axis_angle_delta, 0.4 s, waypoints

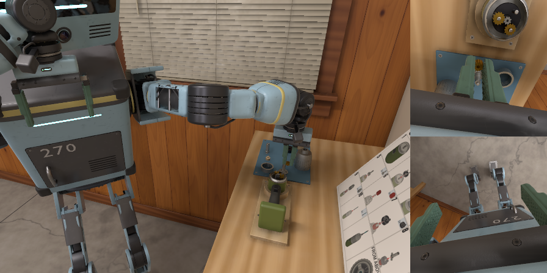R 299 2 370, 0 0 -100, 0 -100 0, 110. L 346 619 106, 0 0 -100, -71 -70 0, 11. Base. Camera 930 73 615, -81 35 -48, 40 92 -1

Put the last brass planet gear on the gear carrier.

right position: 0.0 0.0 0.0
left position: 3.0 -6.7 1.8; rotation: -0.02 0.00 -1.00 25.3; gripper: 0.6
base: 0.0 0.0 0.0
